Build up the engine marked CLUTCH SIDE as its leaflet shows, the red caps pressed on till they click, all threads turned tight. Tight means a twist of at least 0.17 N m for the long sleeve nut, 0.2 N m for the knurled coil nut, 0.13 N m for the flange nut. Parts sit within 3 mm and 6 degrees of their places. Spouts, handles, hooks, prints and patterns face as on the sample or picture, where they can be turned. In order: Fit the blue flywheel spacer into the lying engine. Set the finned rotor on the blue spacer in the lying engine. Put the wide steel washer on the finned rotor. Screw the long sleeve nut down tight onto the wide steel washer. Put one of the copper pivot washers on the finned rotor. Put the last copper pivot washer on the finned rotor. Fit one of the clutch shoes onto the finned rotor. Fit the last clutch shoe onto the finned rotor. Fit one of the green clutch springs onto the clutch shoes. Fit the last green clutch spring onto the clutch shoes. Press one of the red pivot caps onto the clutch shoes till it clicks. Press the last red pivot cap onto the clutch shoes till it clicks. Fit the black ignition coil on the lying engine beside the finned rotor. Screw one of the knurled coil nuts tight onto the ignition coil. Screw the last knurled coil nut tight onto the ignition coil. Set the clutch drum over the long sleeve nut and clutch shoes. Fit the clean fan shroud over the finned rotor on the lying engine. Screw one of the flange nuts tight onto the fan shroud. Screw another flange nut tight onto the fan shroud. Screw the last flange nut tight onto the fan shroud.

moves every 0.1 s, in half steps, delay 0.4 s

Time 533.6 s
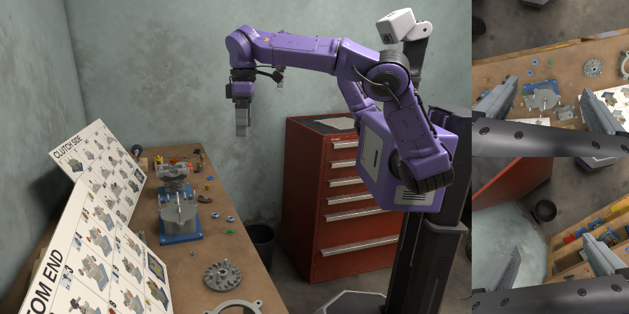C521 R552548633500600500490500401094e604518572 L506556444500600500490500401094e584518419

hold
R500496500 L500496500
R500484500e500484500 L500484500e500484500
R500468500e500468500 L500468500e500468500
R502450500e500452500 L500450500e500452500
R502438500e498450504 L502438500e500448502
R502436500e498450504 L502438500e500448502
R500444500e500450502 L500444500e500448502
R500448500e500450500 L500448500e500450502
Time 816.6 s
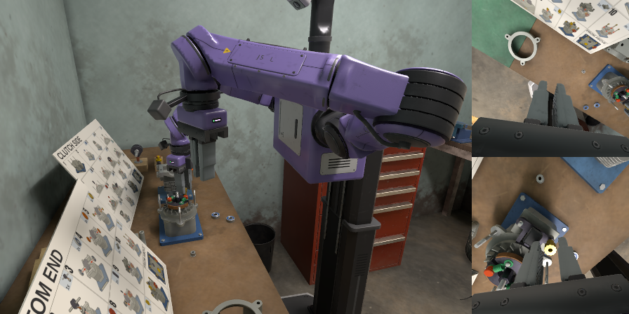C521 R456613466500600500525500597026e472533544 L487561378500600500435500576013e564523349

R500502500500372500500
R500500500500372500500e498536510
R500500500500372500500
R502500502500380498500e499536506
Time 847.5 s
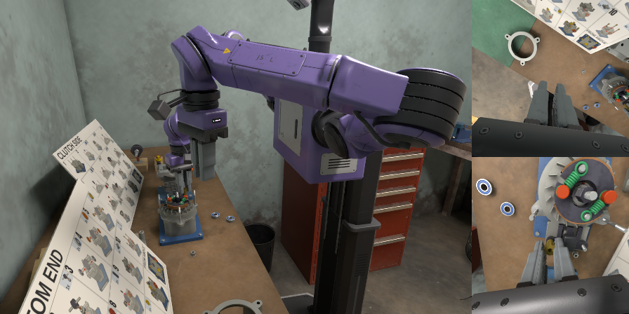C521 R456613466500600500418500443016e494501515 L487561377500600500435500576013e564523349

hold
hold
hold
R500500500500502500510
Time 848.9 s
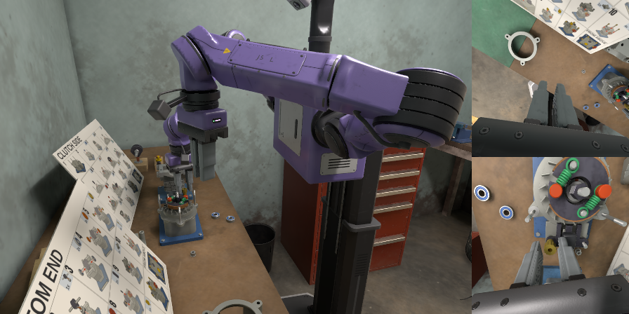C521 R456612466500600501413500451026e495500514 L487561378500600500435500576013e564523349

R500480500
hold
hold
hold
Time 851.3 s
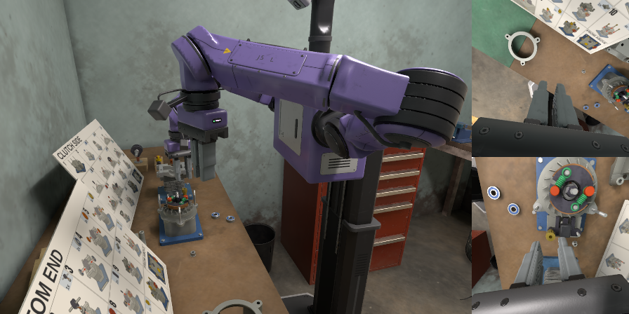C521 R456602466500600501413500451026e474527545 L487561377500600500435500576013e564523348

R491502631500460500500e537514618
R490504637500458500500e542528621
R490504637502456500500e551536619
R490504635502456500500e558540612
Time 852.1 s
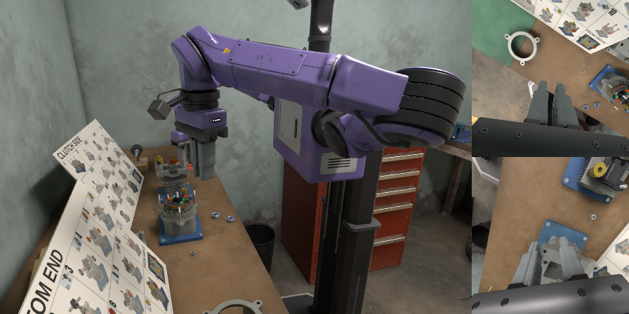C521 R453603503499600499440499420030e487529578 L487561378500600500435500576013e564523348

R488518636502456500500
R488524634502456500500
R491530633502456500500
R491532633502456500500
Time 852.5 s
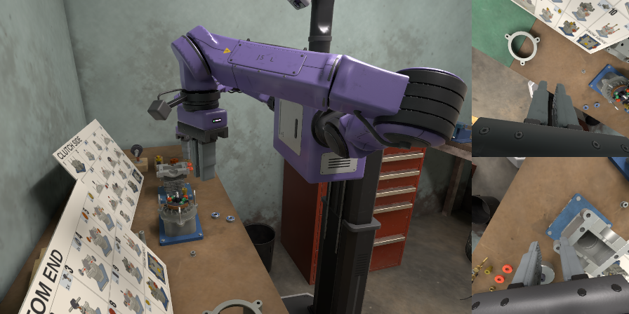C521 R451604527500600499463499407030e500538594 L487561378500600500435500576013e564523348

R489534632502458500500
R488536634502458498500
R489538632502458498500
R490540627502458500500
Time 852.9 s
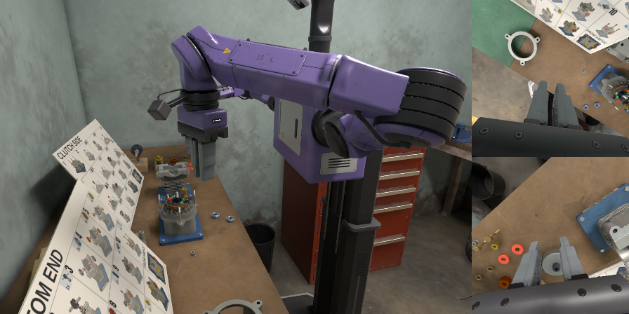C521 R450608547500600499486499401030e511544602 L487561378500600500435500576013e564523348

R494544599502468500500
R496548569502478500500
R497536534
R497518514
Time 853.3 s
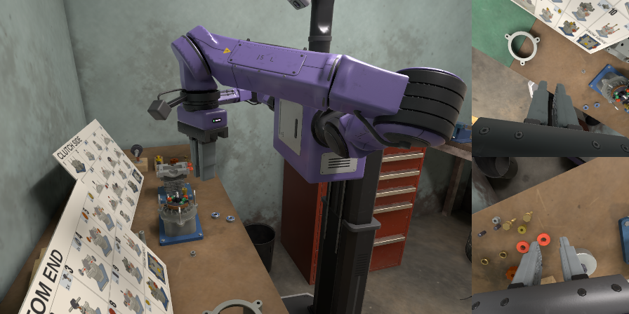C521 R448615573500600499515499401030e524553607 L487561378500600500435500576013e564523348

hold
hold
hold
R502516500
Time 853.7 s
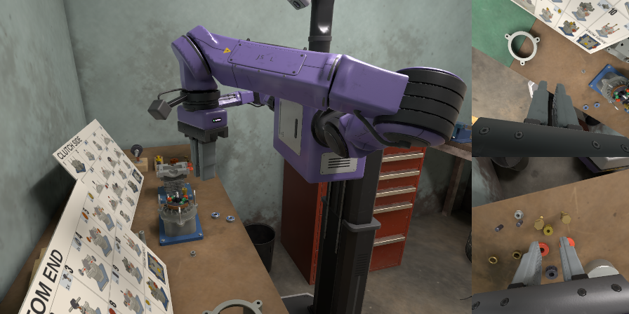C521 R447621581500600499525499403030e526554607 L487561378500600500435500576013e564523348

R502534500
R502550500
R502554502
R502548502
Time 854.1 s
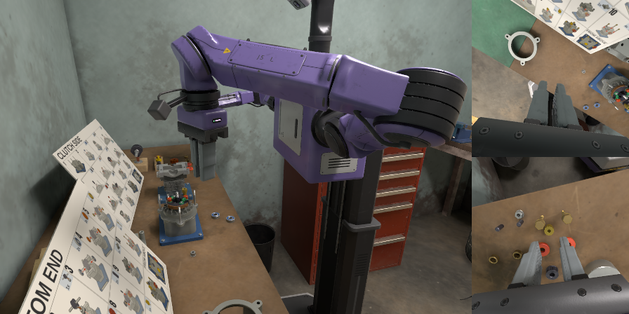C521 R447622582500600500525500403030e526554607 L487561378500600500435500576013e564523348

R500538502
hold
R500508498
hold
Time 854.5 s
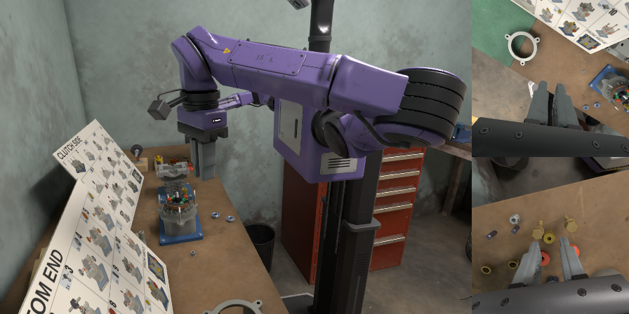C521 R447631582500600500525500403030e524554607 L487561378500600500435500576013e564523348

hold
R500500500
R500500500500500500470
hold
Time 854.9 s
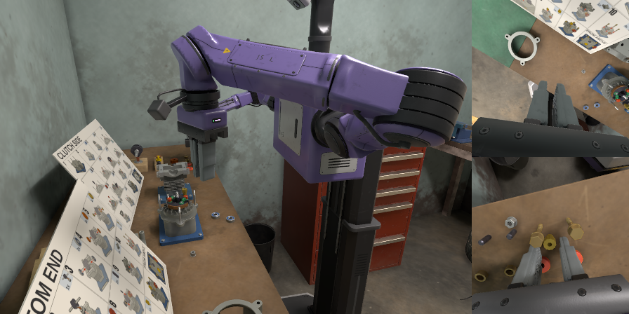C521 R447634582500600500525500403030e523553607 L487561378500600500435500576013e564523348

hold
hold
hold
hold
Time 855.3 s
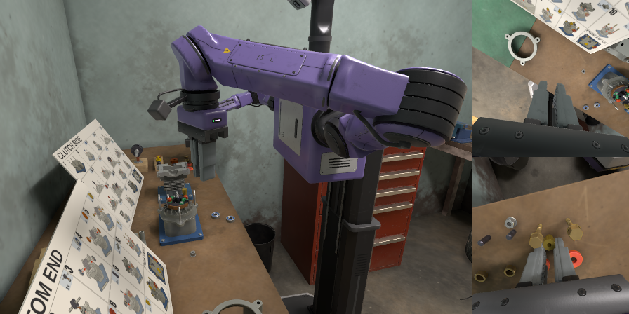C521 R447634582500600500525500403016e523553607 L487561378500600500435500576013e564523348

R500476500
R500450500
R498414498500496500500
R500394490500488500500
R499396465500460500500
R499416436500432498500
R496444413500408498500
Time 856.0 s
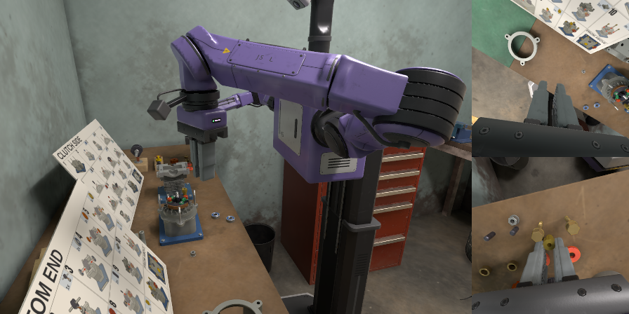C521 R447626582500600500525500403016e526554607 L487561378500600500435500576013e564523349

R495462405500398500500
R496474403500394500500
R498478402500394500500
R498478402500394500500
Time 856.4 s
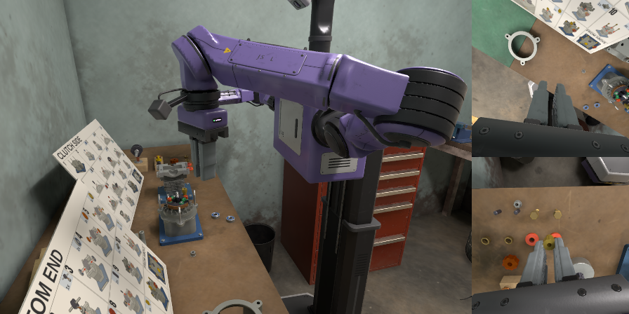C521 R447611573500600500556500417016e524552607 L487561378500600500435500576013e564523349

R498478403498394500500e444472474
R498476403498394500500
R498478403498394500500
R496476403500394502500
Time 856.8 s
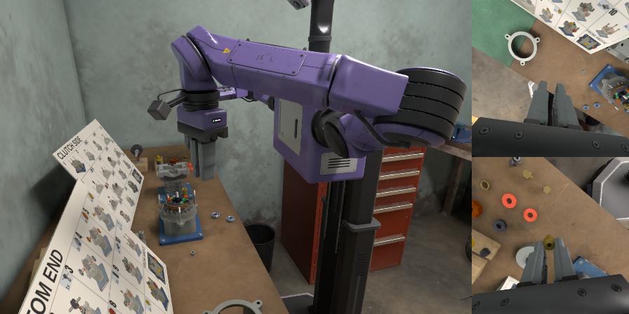C521 R446606555500600501595500468016e515546603 L487561378500600500435500576013e564523349

R496478401500394502500
R498482402498394500500
R498486402498394500500e441482449
R498490402498394500500e442488445
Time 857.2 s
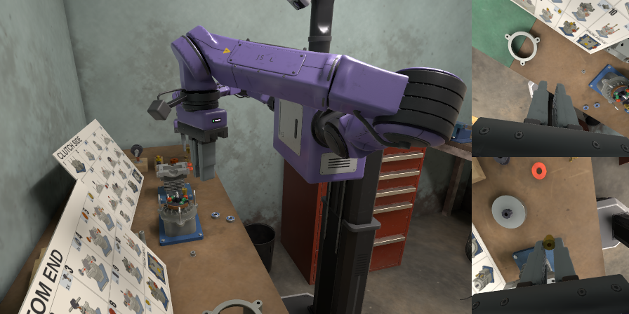C521 R446602538500600500595500533016e504541598 L487561378500600500435500576013e564523349

R496494401500394502500e442496443
R496496401500394502500
R496496401498394500500
R496496401498392500500
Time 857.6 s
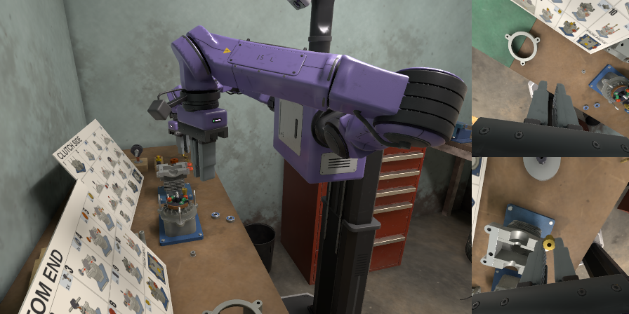C521 R445600521500600500555500583016e494537589 L487561378500600500435500576013e564523349

R497498399498392500500e452510429
R499498400500394502500e453518423
R498498402500394502500e457520422
R496496401498394502500e461522420
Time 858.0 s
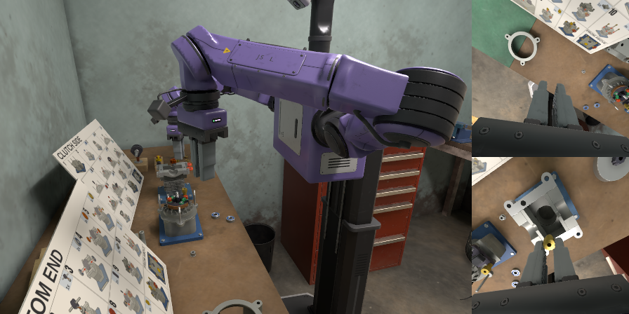C521 R445599505500600500501500600016e486536580 L487561378500600500435500576013e564523348

R496496401498394500500e466522417
R496498403498396500500e471528416
R497498407500400500500e477524415
R496498422500416502500e484520429
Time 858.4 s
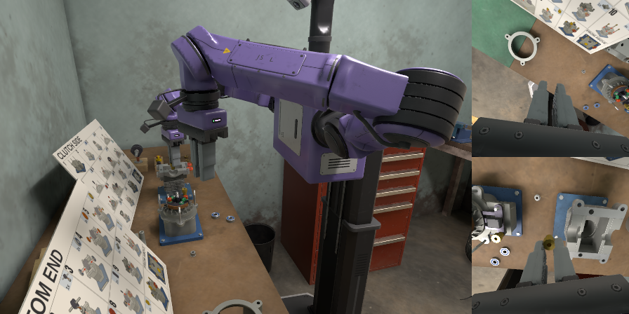C521 R444599488500600501440500580016e477538566 L487561378500600500435500576013e564523349

R498498440500436502500e489520445
R499498467498462502500e494510468
Re498506489
hold
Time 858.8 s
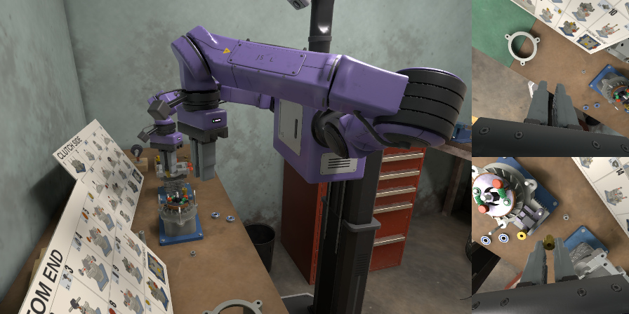C521 R444598469501600500403501523016e471543548 L487561377500600500435500576013e564523349

R500498502500500500500
R500500500
hold
R500502500
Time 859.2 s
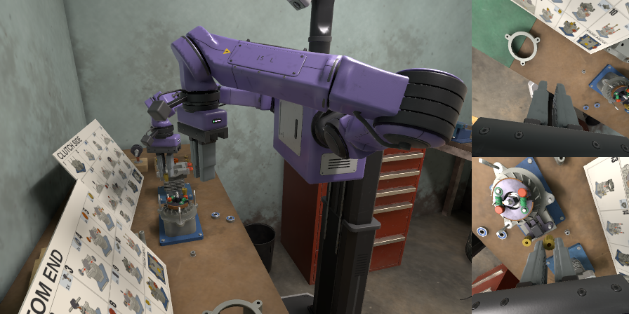C521 R444598464500600500400500506016e471545544 L487561378500600500435500576013e564523349

R500514500
R498528500
R500544498
R500552498
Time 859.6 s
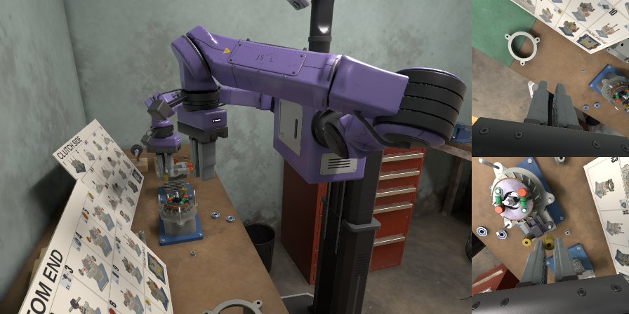C521 R444598464500600500400500507016e471545544 L487561377500600500435500576013e564523349

R500548500
R500536500
R500524500e500518500
R500520500e502518502
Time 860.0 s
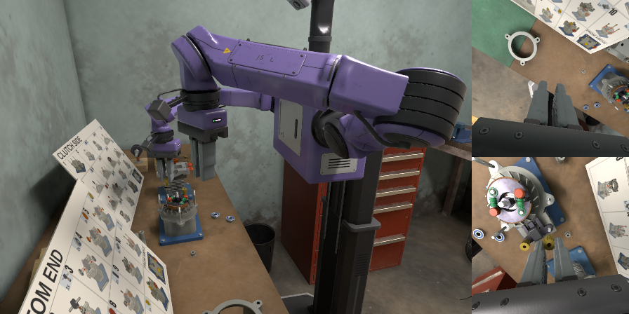C521 R443603464500600500400500507016e470546544 L487561378500600500435500576013e564523349

R500518500
R500516502
R500512500
R500506500
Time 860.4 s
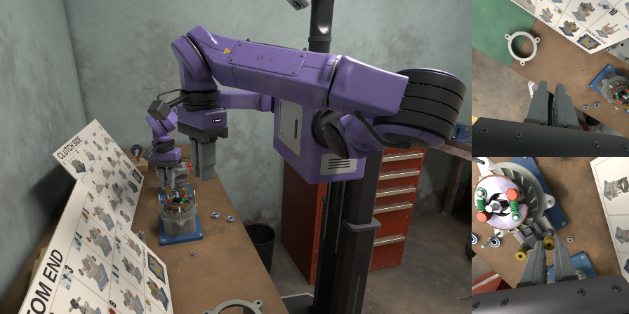C521 R443610464500600500400500507016e470551543 L487561378500600500435500576013e564524349

hold
hold
R500504500500500500510
hold
